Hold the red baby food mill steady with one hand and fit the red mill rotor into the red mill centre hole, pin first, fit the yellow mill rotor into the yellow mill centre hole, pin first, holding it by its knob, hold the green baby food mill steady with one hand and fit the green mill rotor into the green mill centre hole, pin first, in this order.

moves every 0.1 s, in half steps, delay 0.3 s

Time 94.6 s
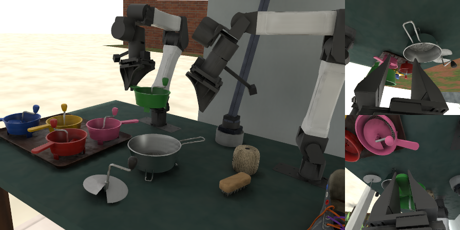C518 R460554488508596472570514570022 L524554446451586511476499403046

R374490556493526505500
R379490562493526505500
R384490569495526506500
R388488575495524508500
R387488579495524508500
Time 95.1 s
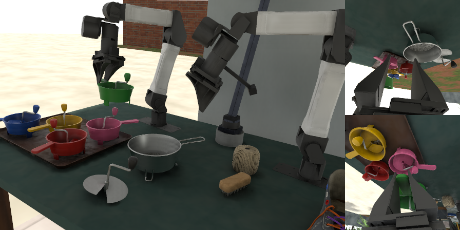C518 R434553500500595470582517554022 L524554446451586511476499403046

R389492585493526509500
R390498589495528512500
R396510592497528508500
R401524588500528500500
R416552574501528486500
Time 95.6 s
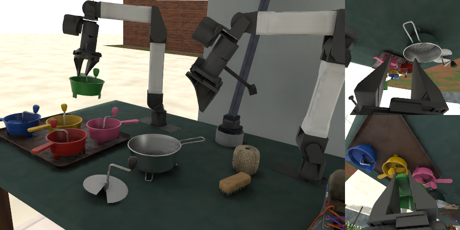C518 R411552518491595470591521537022 L524554446451586511476499403046

R434578558500526478500
R462600540500526482500
R481608530499524490500
R494604521498522498500
R501604514498520498500
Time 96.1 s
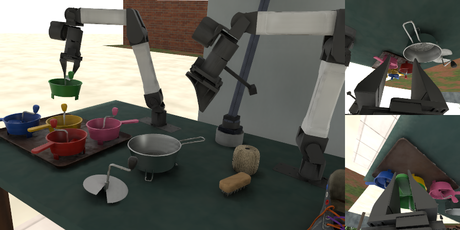C518 R394563534492596473597513519022 L524554446451586511476499403046

R507596507498514496500
R510584503497510494500
R508556501497506494500
R504532500
R502514500
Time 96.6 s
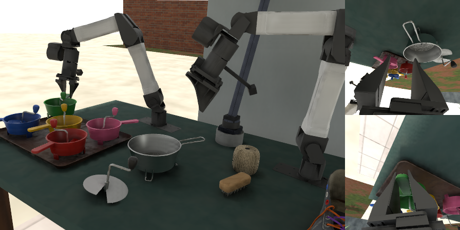C518 R393583537491596475599511506022 L524554446451586511476499403046

hold
R502512500498502498524
hold
hold
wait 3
R502506500
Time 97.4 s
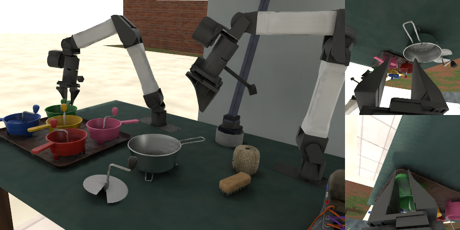C518 R393587537492596475599510505037 L524554446451586511476499403046

R498478498502502500500
R495446493506502505500
R501424490511508511500
R514418479516514518500
R536424465518520522500
R557442453518524524500
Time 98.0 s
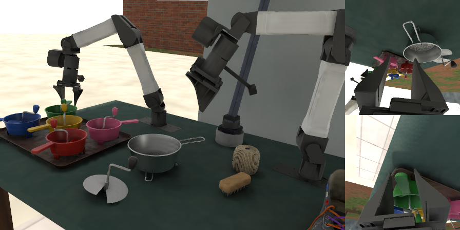C518 R394584537492597476600509504046 L524553446451586511476499403046

R568460445514526523500
R568468443510528525500
R564470444505526527500
R561472450503526528500
R555480457499522526500
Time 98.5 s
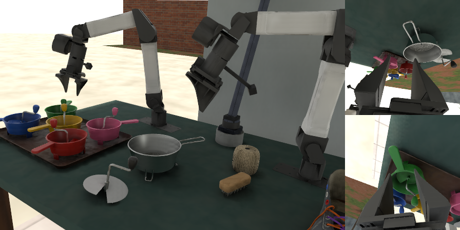C518 R402571528474596490596525491046 L524553446451586511476499403046

R548488465498520522500
R532494477
R519498488499506508500
hold
hold
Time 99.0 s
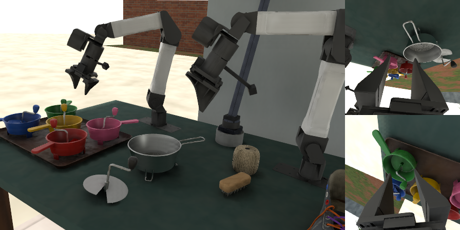C518 R413566518457590497588541476046 L524553446451586511476499403046

hold
hold
hold
hold
hold
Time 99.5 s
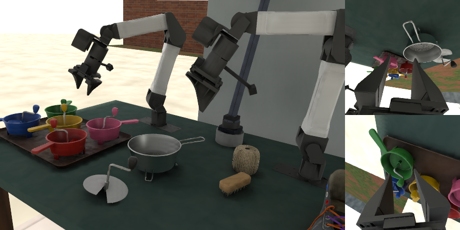C518 R415566518455589497587543475046 L524553446451586511476499403046

hold
hold
hold
hold
hold
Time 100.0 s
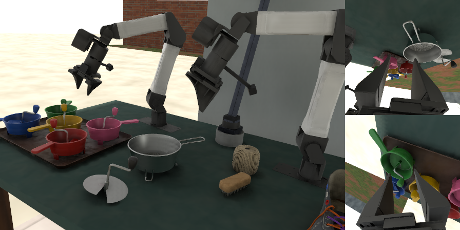C518 R415566518455589497587543475046 L524553446451586511476499403046

done
